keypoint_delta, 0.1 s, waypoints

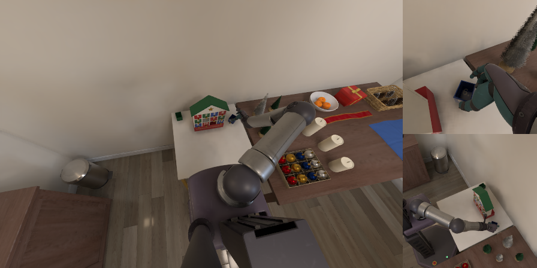R 271 871 660, -46 82 35, 61 0 80, 47, tips 15 4 125, 15 89 126, 7 43 74, -10 40 66, -22 39 60. Base. Camera 934, 0 87 50, 100 0 0

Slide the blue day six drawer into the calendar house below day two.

R500524499504500507496501494t500505500i500495500m500500499r500501499l500500500 B500500500
